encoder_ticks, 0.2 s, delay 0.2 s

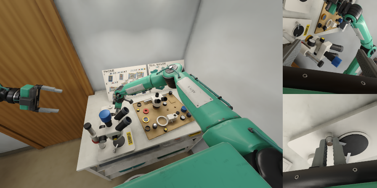R joints 90 10 -122 72 -73 43 160, 666 20 49, 7 28 -96, -96 26 1, 12. L joints 76 67 -74 93 -39 72 -149, 585 291 327, -3 -87 -50, 25 -49 83, 110. Torso joints 710. Base. Camera 135 -23 687, 70 -22 -68, -30 -95 0
3067,2165,659,2870,1222,2541,3870,12,2912,2805,1209,3103,1608,2865,350,110,710,0,0,2048

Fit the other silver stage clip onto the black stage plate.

3067,2165,659,2869,1223,2542,3870,28,2912,2805,1209,3103,1608,2865,350,110,710,0,0,2048
